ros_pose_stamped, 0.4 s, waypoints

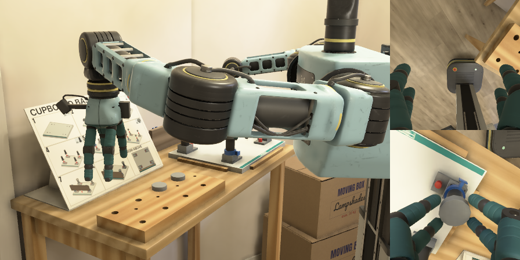R 260 -526 86, 0 0 -100, 4 100 0, 34, tips 19 -26 130, 19 25 131, -19 25 131, -19 -25 131. L 513 122 207, 0 0 -100, 0 -100 0, 112, tips 19 66 131, 19 -66 131, -19 -66 131, -19 66 131. Base. Camera 287 961 512, 6 -96 -27, -100 -6 0
right_pose: {position: {x: 0.2599, y: -0.5263, z: 0.0857}, orientation: {x: 0.021, y: 1.000, z: 0.002, w: 0.002}}
right_gripper: {position: 0.0343}
right_thumb: {thumb_x: 0.0187, thumb_y: -0.0255, thumb_z: 0.1301}
right_index: {index_x: 0.0186, index_y: 0.0250, index_z: 0.1309}
right_middle: {middle_x: -0.0186, middle_y: 0.0248, middle_z: 0.1311}
right_ring: {ring_x: -0.0186, ring_y: -0.0251, ring_z: 0.1306}
left_pose: {position: {x: 0.5133, y: 0.1221, z: 0.2074}, orientation: {x: -1.000, y: 0.000, z: 0.001, w: 0.001}}
left_gripper: {position: 0.1117}
left_thumb: {thumb_x: 0.0186, thumb_y: 0.0661, thumb_z: 0.1310}
left_index: {index_x: 0.0186, index_y: -0.0661, index_z: 0.1310}
left_middle: {middle_x: -0.0186, middle_y: -0.0661, middle_z: 0.1310}
left_ring: {ring_x: -0.0186, ring_y: 0.0661, ring_z: 0.1310}
base: {forward: 0.0000, left: 0.0000, turn_left: 0.000}

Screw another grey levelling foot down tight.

right_pose: {position: {x: 0.2597, y: -0.5266, z: 0.0858}, orientation: {x: -0.473, y: 0.881, z: -0.001, w: -0.001}}
right_gripper: {position: 0.0375}
right_thumb: {thumb_x: 0.0191, thumb_y: -0.0261, thumb_z: 0.1306}
right_index: {index_x: 0.0186, index_y: 0.0262, index_z: 0.1309}
right_middle: {middle_x: -0.0186, middle_y: 0.0265, middle_z: 0.1311}
right_ring: {ring_x: -0.0186, ring_y: -0.0265, ring_z: 0.1306}
left_pose: {position: {x: 0.5134, y: 0.1227, z: 0.2076}, orientation: {x: -1.000, y: 0.000, z: 0.000, w: 0.000}}
base: {forward: 0.0000, left: -0.0003, turn_left: 0.000}
